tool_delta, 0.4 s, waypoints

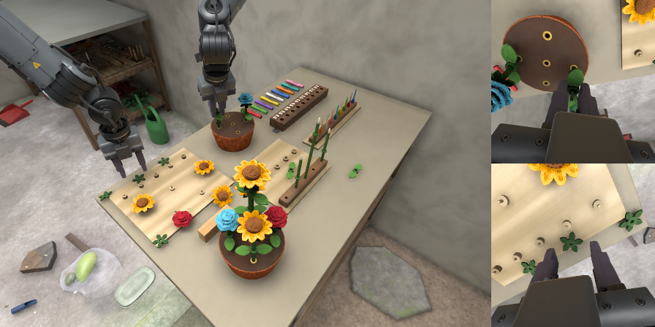R -325 545 525, 0 100 0, -90 0 -44, 46. L -92 464 684, -8 98 19, -93 0 -38, 17. Base. Camera 601, -1 71 70, 100 2 0

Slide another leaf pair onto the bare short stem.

R499498531501501499500 L504500518500500500494 B500500500
